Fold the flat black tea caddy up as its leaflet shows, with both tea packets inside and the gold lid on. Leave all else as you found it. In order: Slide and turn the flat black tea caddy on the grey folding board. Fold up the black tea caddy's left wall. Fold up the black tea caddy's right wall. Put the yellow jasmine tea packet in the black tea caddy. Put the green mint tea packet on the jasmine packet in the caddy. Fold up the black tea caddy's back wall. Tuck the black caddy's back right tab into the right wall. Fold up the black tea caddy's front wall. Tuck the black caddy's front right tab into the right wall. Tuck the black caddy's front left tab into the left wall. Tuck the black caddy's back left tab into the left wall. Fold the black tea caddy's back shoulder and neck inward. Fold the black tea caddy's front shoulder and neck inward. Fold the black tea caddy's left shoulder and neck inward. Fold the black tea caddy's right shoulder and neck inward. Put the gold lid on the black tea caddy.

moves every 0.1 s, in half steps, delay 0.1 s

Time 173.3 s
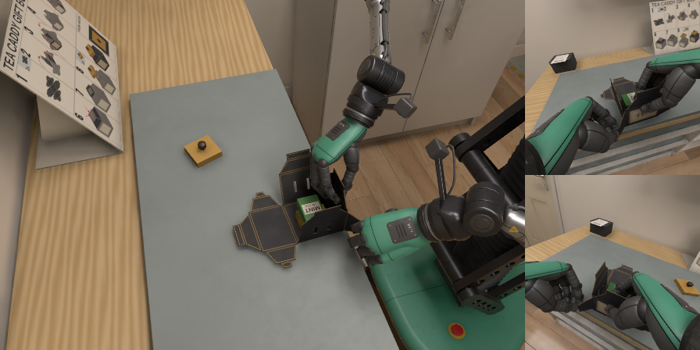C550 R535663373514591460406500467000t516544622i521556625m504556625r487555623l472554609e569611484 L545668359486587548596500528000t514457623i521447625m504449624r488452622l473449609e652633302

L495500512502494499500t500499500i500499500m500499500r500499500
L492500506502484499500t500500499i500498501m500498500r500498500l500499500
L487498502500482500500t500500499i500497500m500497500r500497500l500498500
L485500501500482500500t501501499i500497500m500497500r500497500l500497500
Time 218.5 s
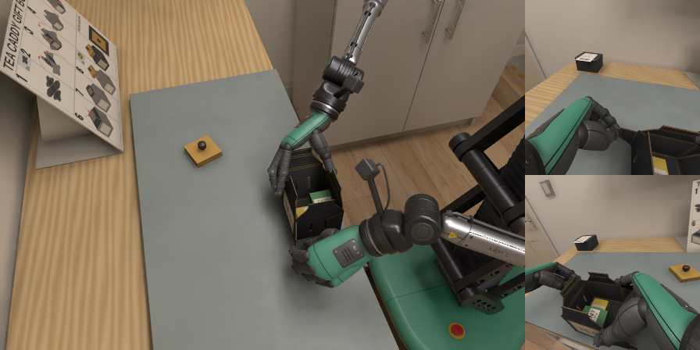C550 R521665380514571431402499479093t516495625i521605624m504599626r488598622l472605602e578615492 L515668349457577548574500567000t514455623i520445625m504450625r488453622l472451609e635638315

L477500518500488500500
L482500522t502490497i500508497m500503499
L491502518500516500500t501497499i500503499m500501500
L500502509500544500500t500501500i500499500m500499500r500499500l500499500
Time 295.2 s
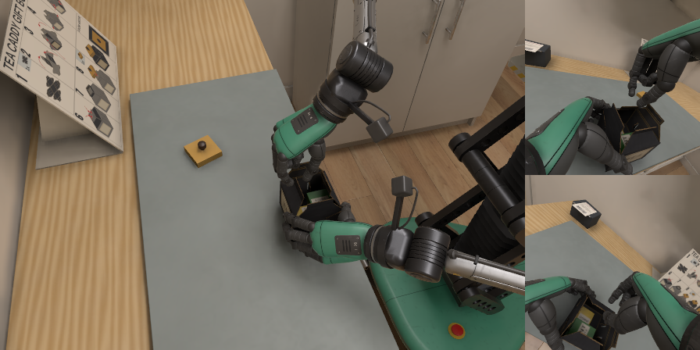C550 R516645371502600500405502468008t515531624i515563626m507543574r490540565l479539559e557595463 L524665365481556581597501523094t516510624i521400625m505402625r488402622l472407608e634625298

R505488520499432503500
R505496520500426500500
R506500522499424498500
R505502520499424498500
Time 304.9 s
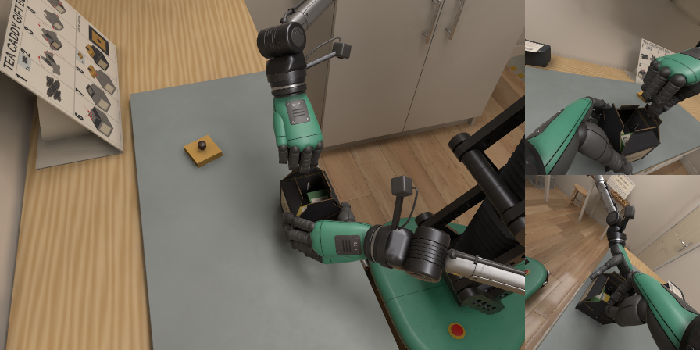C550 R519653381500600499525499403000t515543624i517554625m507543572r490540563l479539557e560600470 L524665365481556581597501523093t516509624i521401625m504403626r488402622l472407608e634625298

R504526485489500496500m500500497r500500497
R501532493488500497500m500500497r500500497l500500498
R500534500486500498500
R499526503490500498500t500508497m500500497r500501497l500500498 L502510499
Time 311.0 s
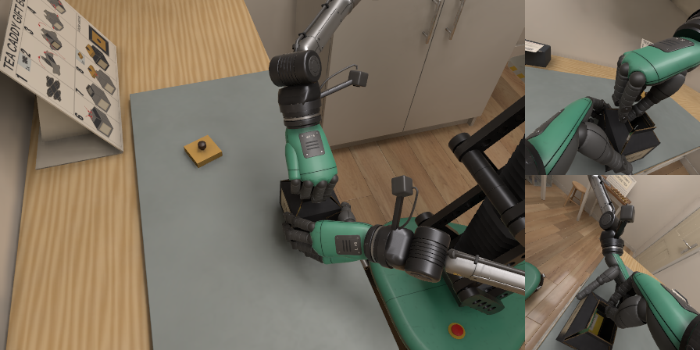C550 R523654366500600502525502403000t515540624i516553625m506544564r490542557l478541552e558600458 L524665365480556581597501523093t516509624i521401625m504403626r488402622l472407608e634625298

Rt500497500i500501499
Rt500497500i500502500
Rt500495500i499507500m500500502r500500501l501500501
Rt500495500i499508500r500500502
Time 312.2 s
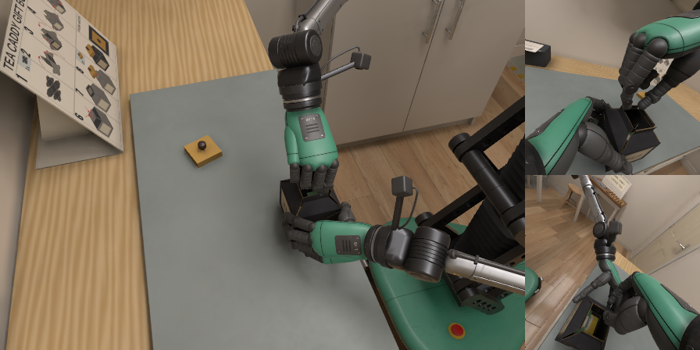C550 R522644370502600500513499401006t515532624i516562625m506542572r490541564l479539559e558595468 L524665365480556581597501523093t516509624i521401625m504403626r488402622l472407608e634626298

R471476587497574490500r500499501
R471484592497576488500m500501501r500499501
R471488592495574489500m500501501
R469494597495574489500e538478582
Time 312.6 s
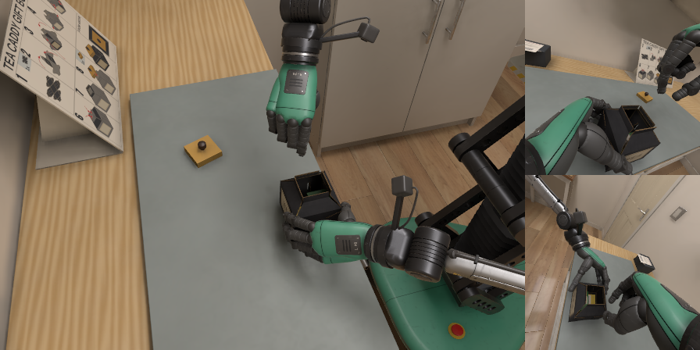C550 R516639388507600495462498407006t515532624i516562625m506543573r490540566l478539560e563592488 L524665365480556581597501523093t516509624i521401625m504403626r488402622l472407608e635625298

R469500597497574490500
R472502589497566490500
R476504574496556493500
R482502555497540495500
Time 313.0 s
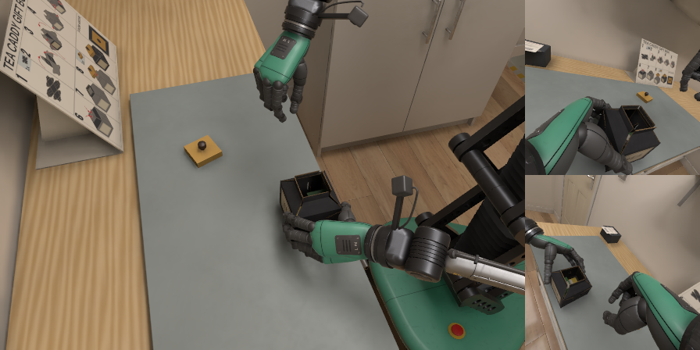C550 R511638406509599487423499436007t515532624i516562625m506543574r490540566l478539560e571589501 L524665365480556581597501523093t516509624i521401625m504403626r488402622l472407608e635625298

R489502537498526496500
R494502519501514497500
R497502508501508497500
hold
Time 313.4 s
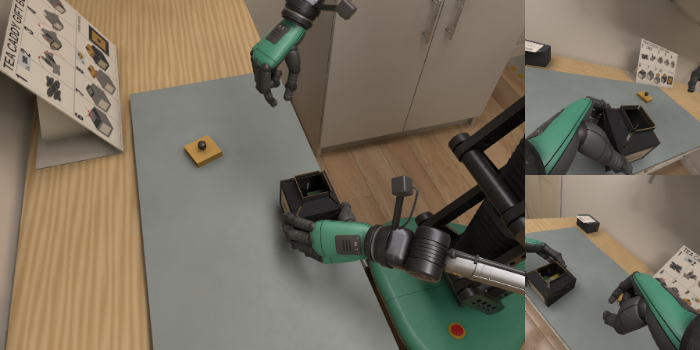C550 R509639413509598485413500450007t515532624i516562625m506543574r490540566l478539560e573588503 L524665365480556581597501523093t516509624i521401625m504403626r488402622l472407608e635625298

hold
hold
R518500460504506503500
R537502422509514505500
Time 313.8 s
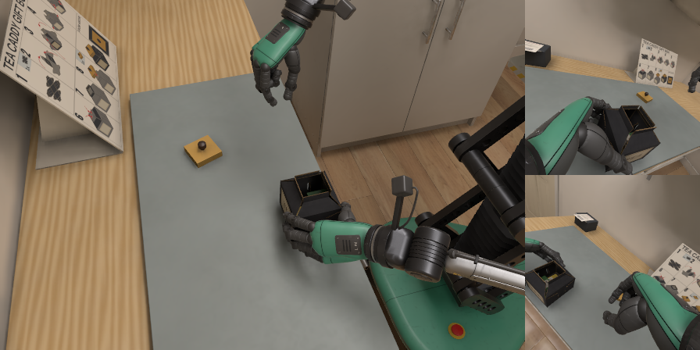C550 R509639413509598485413500451007t515532624i516562625m506543574r490540566l478539560e572589502 L524665365480556581597501523093t516509624i521401625m504403626r488402622l472407608e635625298

R548506399512518507500
R547508399512520507500t500498500i500502500e453514423
R548514401510518506500e454514411
R546520407510518506500e460516404
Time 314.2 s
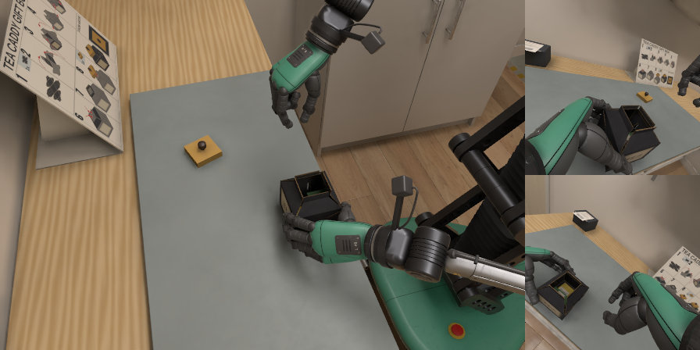C550 R518640393503600492407500463008t515531624i516563625m506543574r490540566l478539560e563592487 L524665365480556581597501523093t516509624i521401625m504403626r488402622l472407608e634625298

R540524418510516506500
R533518431509514505500
R525516450506510504500
R516510465504506503500
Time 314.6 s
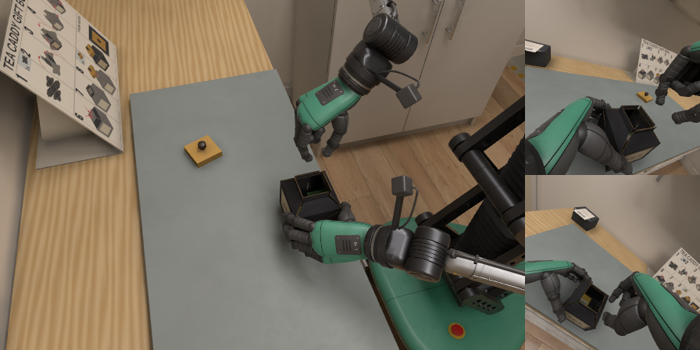C550 R526644378499600498404498473009t515530624i516564625m506543574r490540566l478539560e558596470 L524665365480556581597501523093t516509624i521401625m504403626r488402622l472407608e634625298

R509506482
R503502492
hold
hold
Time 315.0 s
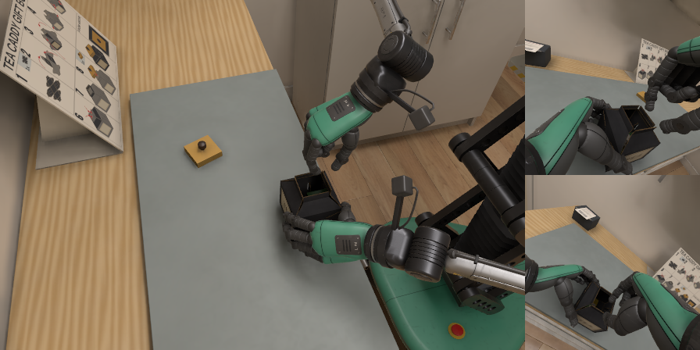C550 R528645374498600499403497475009t515530624i516564625m506543574r490540566l478539560e558596467 L524665365480556581597501523093t516509624i521401625m504403626r488402622l472407608e634625298

R500520500501500502500t500502500i499499500
R502538499500500504500t500504500i500497500
R502542499t500504500
R500532500499500503500t500504500i500496500e503508501
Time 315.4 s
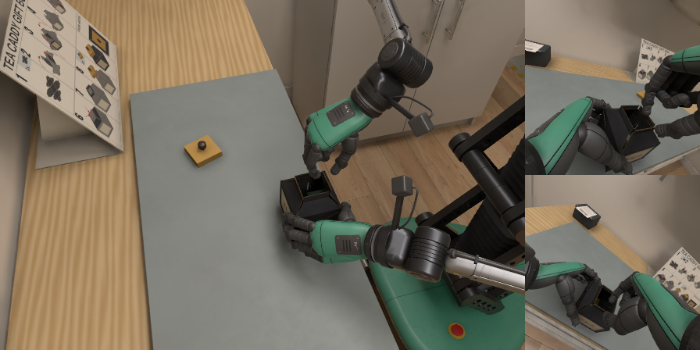C550 R528650374496600499403496475006t515532624i515562625m506543574r490540566l478539560e559599467 L524665365480556581597501523093t516509624i521401625m504403626r488402622l472407608e634625298

R498518501t500501500i500498500
R498506501t500503499i500497499r500500499l501500499
Rt500501500i500499500r500500501l501500500
Rt500501500i500499500r501500500
Rt501504499i501495499m500500498r500500499l500500499
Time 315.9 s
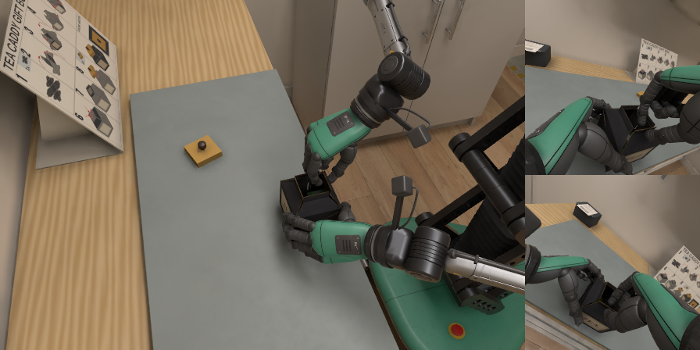C550 R528653374495600499403495475001t515535624i516559625m506543574r490540566l479539560e559599467 L524665365480556581597501523093t516509624i521401625m504403626r488402622l472407608e634625298

Rt500502501i500498501m500500501r500501500l500499500
Rt499502501i500498501m500500501r499500500l500499500
Rt499502501i500498501r500500501l500500501
Rt500505500i501494500
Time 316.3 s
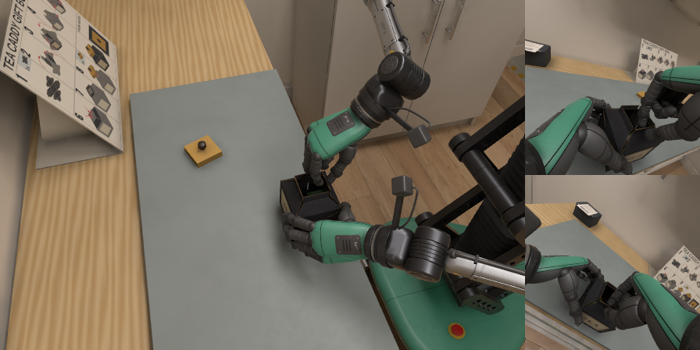C550 R528653374495600499403495475000t515538625i516556626m506543574r490540566l479539560e559599467 L524665365480556581597501523093t516509624i521401625m504403626r488402622l472407608e634625298

R498502501t500503500i500496500
R496506500499500503500t501506498i501494498m500500499r500500499l500500499
R493510499498500505500i501494498m500500498
R495510498498500505500t500502499i500499499m500500499
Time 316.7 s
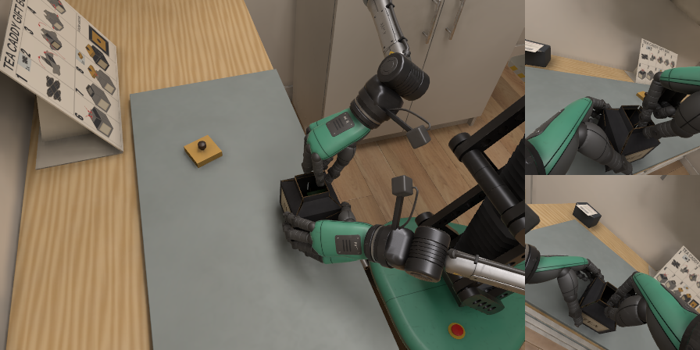C550 R527654374493600498404493475000t515539625i517552626m506544574r490540565l479539559e559600467 L524665365480556581597501523093t516509624i521401625m504403626r488402622l472407608e634625298

Rt500499500i500502501m500500501r500500501l500500501
Rt500499500i500503500r500500501
Rt500497500i500503500
Rt500497500i500503499
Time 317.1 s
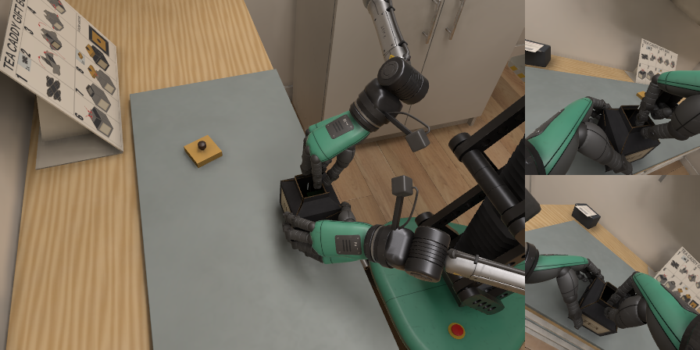C550 R527655374492600498404492475000t515538625i517553626m506543574r490540566l478539560e559600467 L524665365480556581597501523093t516509624i521401625m504403626r488402622l472407608e634625298

Rt500494500i498511501
Rt500493500i499510499
Rt500496500i499505499
hold
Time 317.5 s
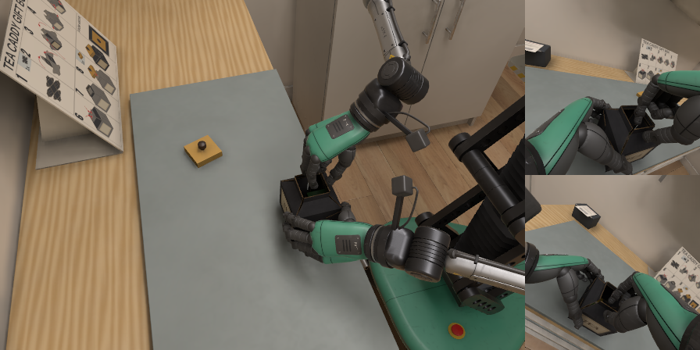C550 R527655374492600498404492475007t515531625i515562626m506544575r490540566l478539560e559600467 L524665365480556581597501523093t516509624i521401625m504403626r488402622l472407608e634625298

R500494500 Lm501508500r499502500
R497468499501500493500
R488442503505500487500
R463440520505496487500l501500499
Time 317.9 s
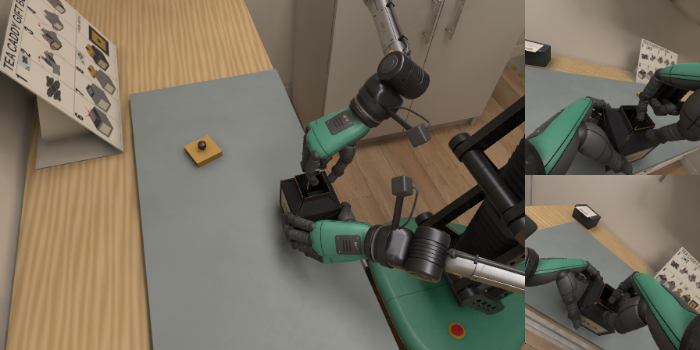C550 R526649374496600499403496475007t515531625i515562625m507544575r490540566l478539560e558598467 L524665365480556581597501523093t516509624i521401625m505403626r488402622l472407608e634625298

R439456539503490492500
R420472555501486497500e503472547
R414480560500486500500e506476548
R410488562498486501500e508482543
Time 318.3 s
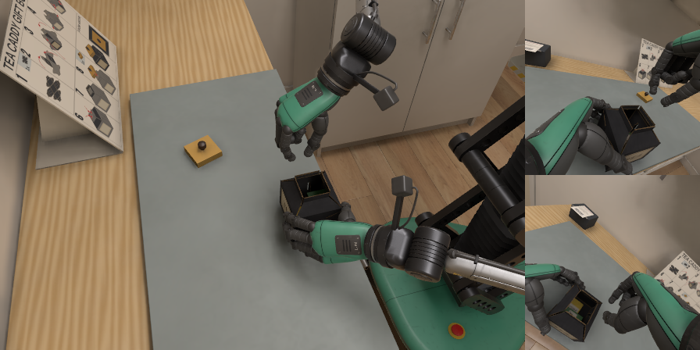C550 R512642384500600500406500467007t515531625i515562625m507544575r490540566l479539559e558592475 L524665365480556581597501523093t516509624i521401625m505403626r488402622l472407608e634625298

R412496561498486501500
R411508559498484501500
R413522558500484500500
R414538557500486500500 Lm499509500r501503501
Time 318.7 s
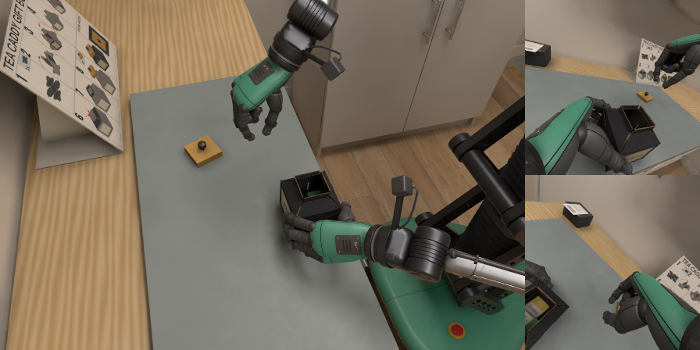C550 R494643396500600500410500456007t515531625i515562625m507544575r490540566l479539559e560591480 L524665365480556581597501523093t516509624i521401625m505403626r488402622l472407608e635625298

R417548554500488500500
R421556552500488500500
R422556549501488502500 Lr500501500
R432550542501490502500
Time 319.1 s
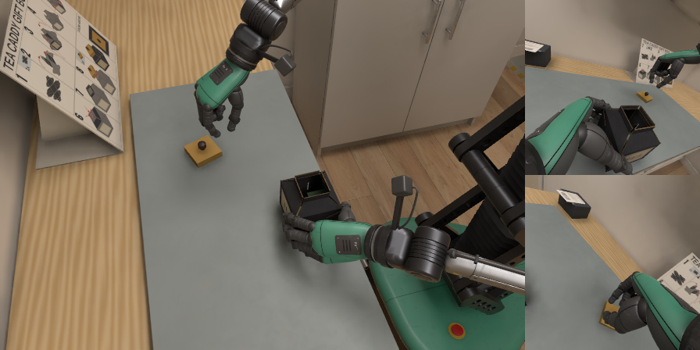C550 R477654407501600500414501449007t515531625i515562625m507544575r490540566l479539559e559594476 L524665365480556581597501523093t516509624i521401625m505403626r488402623l472407608e635626298

R443542534500492500500
R459532525498494501500 L502508499
R473524518500494500500
R485512510
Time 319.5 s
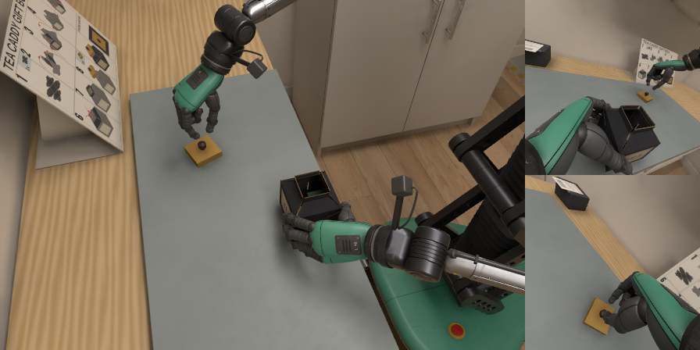C550 R468660413501600500417501444007t515531625i515562625m507544575r490540566l479539559e559597469 L524665365481556581597501523093t516509624i521401625m505403626r488402622l472407608e635625298

R493504504
hold
hold
hold
Rt500498501i500504501
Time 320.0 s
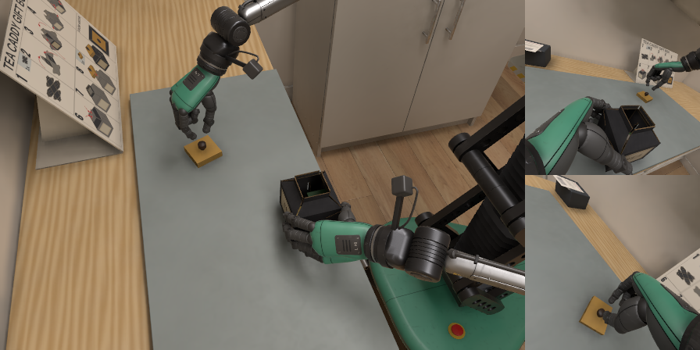C550 R467661413501600500417501444007t515531625i515562625m507544575r490540566l479539559e558598468 L524665365481556581597501523093t516509624i521401625m505403626r488402622l472407608e634625298

Rt500483503i499522501m499502508r500499505l500500501
Rt500459499i500545495m497525534r498509529l500500515
Rt500444487i505557484m496565539r496543547l496519540
Rt498451481i505544482m497580522r494581535l492561539
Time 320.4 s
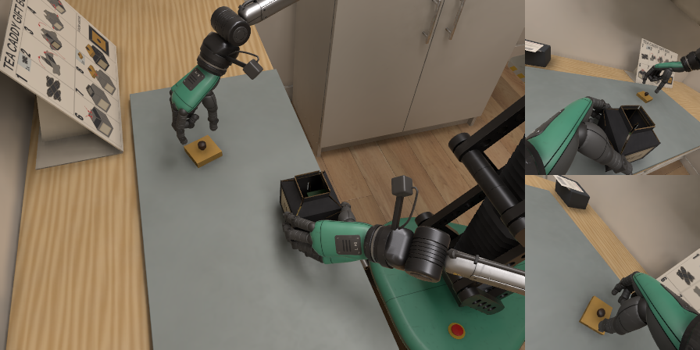C550 R467661413501600500417501444077t515494625i516604622m504567609r488549597l479539578e558598468 L524665365481556581597501523093t516509624i521401625m505403626r488402622l472407608e634625298

Rt498470482i505524486m500559501r496574512l490581511
Ri503510493r502550491l493566485
Rt502495495m501510495l498532480
Rr503509495l501508492
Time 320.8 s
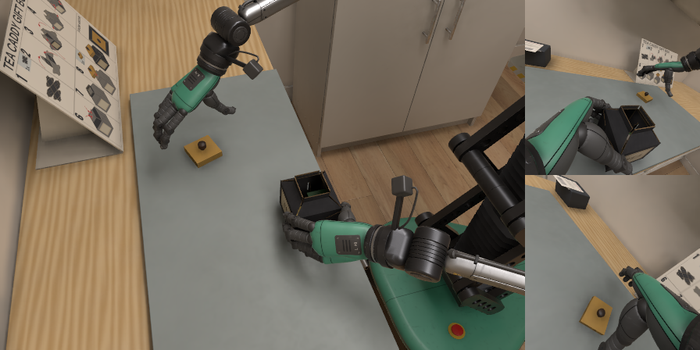C550 R467661413501600500417501444096t514464607i521629607m504626610r487627607l469622587e558598468 L524665365481556581597501523093t516509624i521401625m505403626r488402622l472407608e634625298

R500504500t502504505i500495505m500497505r501495505l503492508
R500512500t500511509i500489509m500490509r500489509l503489511
R500518500t500511509i500487510m500489510r500488509l501488510
R500518500t500511507i500487510m500488509r500488508l500489508
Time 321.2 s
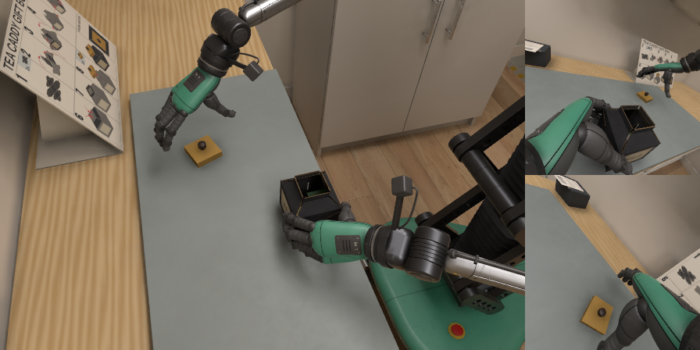C550 R467663414501600500417501444096t515472614i521620615m504620617r488619614l472612597e559598468 L524665365481556581597501523093t516509624i521401625m505403626r488402622l472407608e634625298

R500518500i500488508m500488508r500488507l500490507
R501518502t500505502i500486507m500487506r500489506l500491506
R501518502t500504502i500484505m500486504r500489503l501492504
R501518502t500505503i500487502m500487501r500489501l500496502
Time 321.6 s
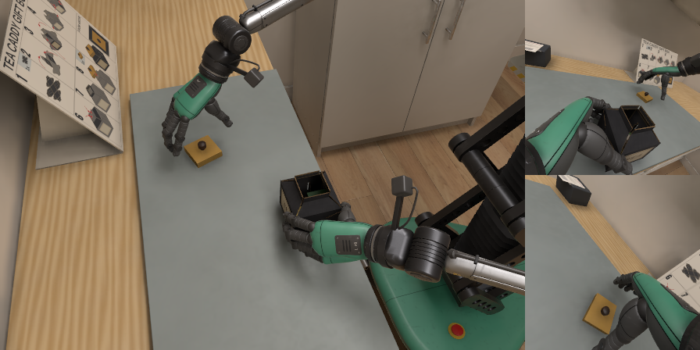C550 R468666414501600500417501444096t515481619i521604625m504605625r488605621l472600605e559600467 L524665365481556581597501523093t516509624i521401625m505403626r488402622l472407608e634625298

R502516499t500508504i500492501m500495500r500494500l500498501
R500514500t500508504i500496500m500496500r500494500l500499501
R500514500t500511503m500497500
R500514500t500510502i500499500l500498501
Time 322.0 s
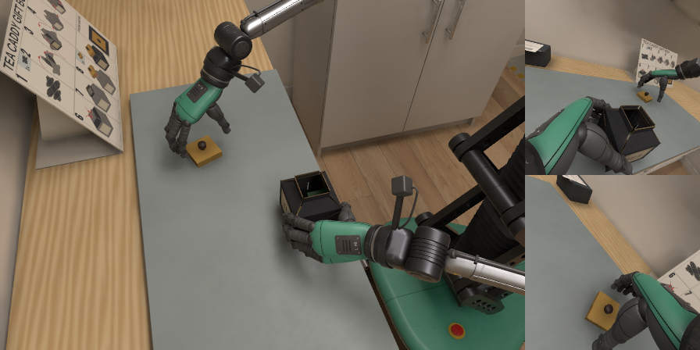C550 R468670414501600500417501444091t515490624i521595625m504597625r488596621l472597606e559601466 L524665365481556581597501523093t516509624i521401625m505403626r488402622l472407608e634625298

R499512498t500508501
R499510498t500502500i500499500
R500512500t500506501i500497500m500498500
R498512501t500501500i500499500m500499500
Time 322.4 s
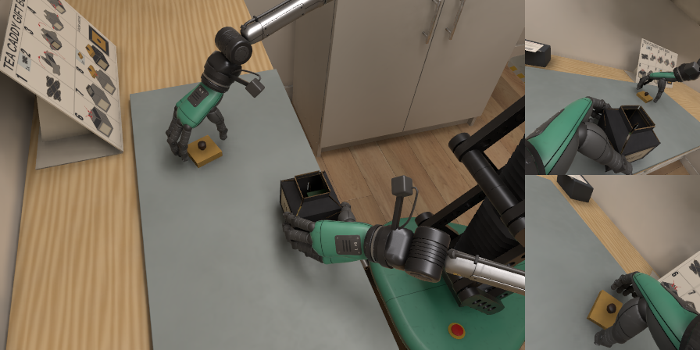C550 R468672414501600500417501444082t515498625i521593625m504595625r488596621l472596607e559602464 L524665365481556581597501523093t516509624i521401625m505403626r488402622l472407608e634625298

R500512500t500501500i500501500
R499512498m500501500
R500514500
R500514500
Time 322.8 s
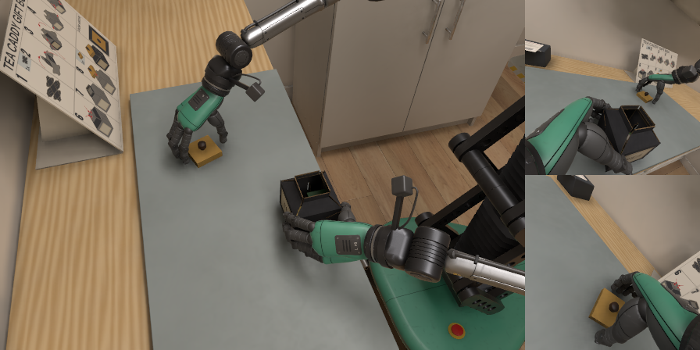C550 R468674414501600500417501444081t515499625i521594625m504595625r488596621l472596607e560603463 L524665365481556581597501523093t516509624i521401625m505403626r488402622l472407608e634625298

R500510500
hold
hold
Rt500502500i500498500m500497500r500497500l500498501
Rt500507500i500492500m500491500r500491500l501493503
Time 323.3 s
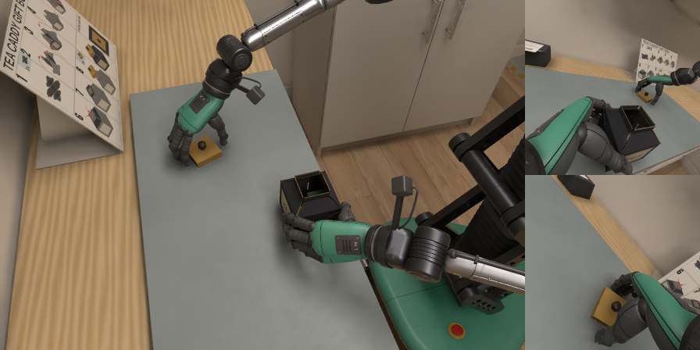C550 R468676414501600500417501444081t515499625i521594625m504595625r488595621l472596607e560604462 L524665365481556581597501523093t516509624i521401625m505403626r488402622l472407608e634625298

Rt500511500i500488500m500488500r500487500l501489502
Rt500511500i500488500m500488500r500488500l500489502
Rt500509500i500495500m500495500r500495500l500495500
Rt500498500i500499500m500496500r500497500l500498500
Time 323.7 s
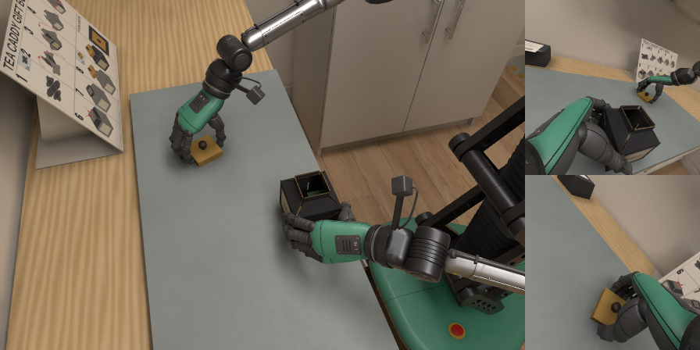C550 R468676414501600500417501444059t516509625i521582626m504582625r488582621l472583609e560604462 L524665365481556581597501523093t516509624i521401625m505403626r488402622l472407608e634625298

Rt500503500i500498500m501500500r500499500l500497500
Rt500509500i500495500m500498500
Rt500515499i500493500r500498500
Rl500499500 Li498510501r500502500
Rt500514498i500491499m500495499l500497500
Rt500514498i500490498m500494499
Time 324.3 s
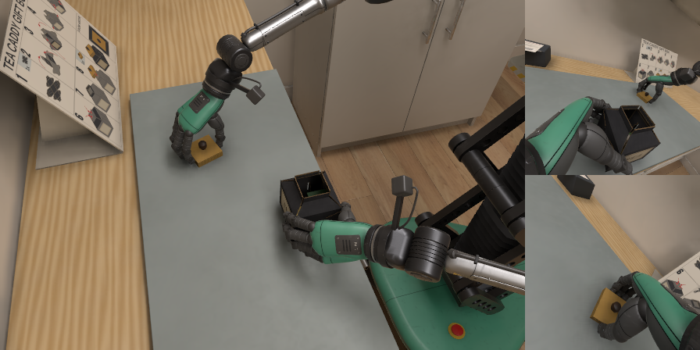C550 R468676414501600500417501444056t516511625i521582626m504582625r488582621l472580609e560604462 L524665365481556581597501523092t516509624i521402625m505403626r488402622l472407608e634625298

Ri500490499l500497500
R500494500
R506462495e496478533
R514422487e495460554
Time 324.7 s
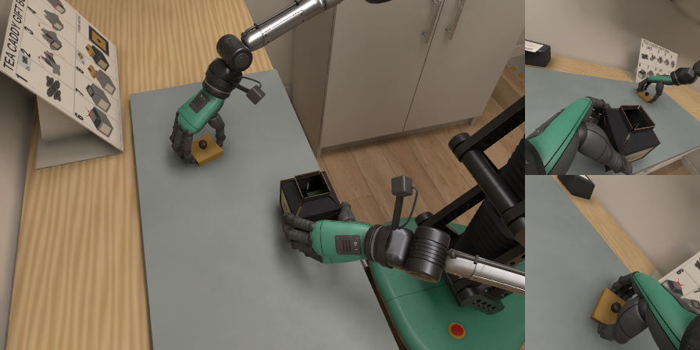C550 R468673413501600500417501444056t516510624i521580625m504581625r488581622l472577609e559602465 L524665365481556581597501523092t516509624i521402625m505403626r488402622l472407608e634626298

R535398472
R555394458
R571402445500504500500
R580412436500508500500
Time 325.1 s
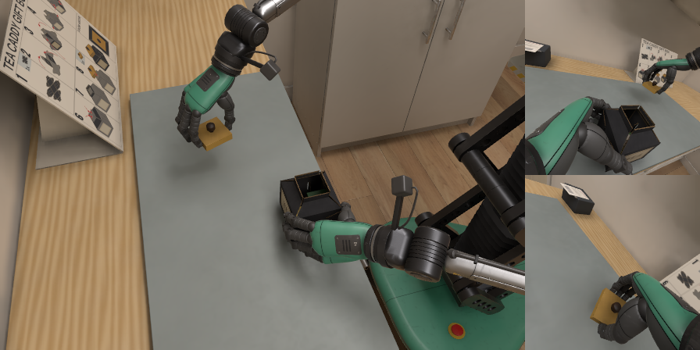C550 R478653406500600500417500445056t516510624i521580625m504581625r488581622l472577609e559594477 L524665365481556581597501523092t516509624i521402625m505403626r488402622l472407608e634625298

R591434427499514498500
R597458421501520497500e496484495
R604484416501526497500e490494476 L502510499
R605500413500530500500e489504459
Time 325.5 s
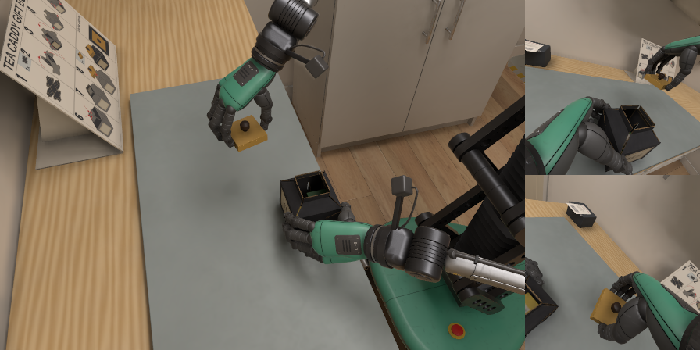C550 R498643391500600500410500456056t516510624i521580625m504581625r488581622l472577609e559590477 L524665365481556581597501523092t516509624i521402625m505403626r488402622l472407608e634625298

R605512413500530500500e489516445
R598512419499528498500e489518436
R581518434501518497500e493518444
R560520453
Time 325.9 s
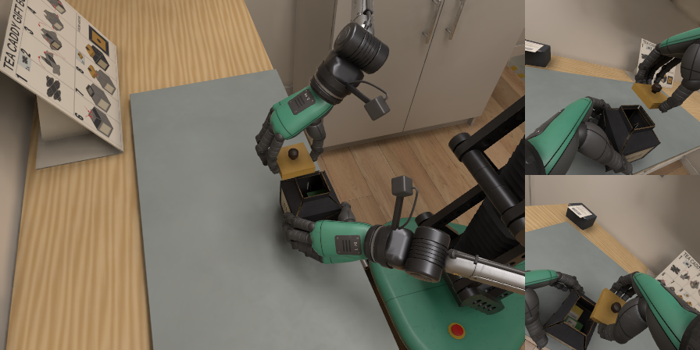C550 R517646375500600500403500474056t516510624i521580625m504581625r488581622l472577609e557594466 L524665365481556581597501523092t516509624i521402625m505403626r488402622l472407608e634626298

R532514473
R513506489
R501502497
L502508499
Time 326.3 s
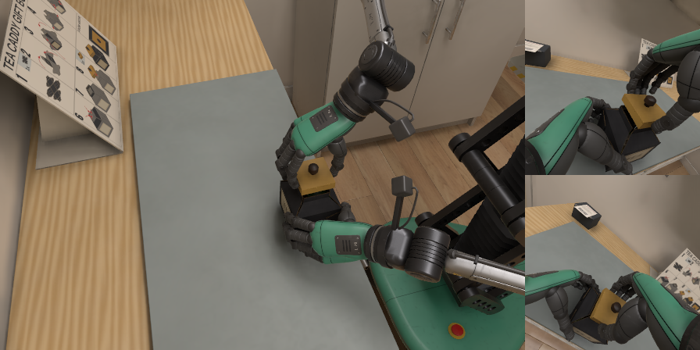C550 R522648372500600500403500474056t516510624i521580625m504581625r488581622l472577609e557595463 L524665365481556581597501523092t516509624i521402625m505403626r488402622l472407608e634625298

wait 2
R500502500
R501506497
R502510495
R502510495
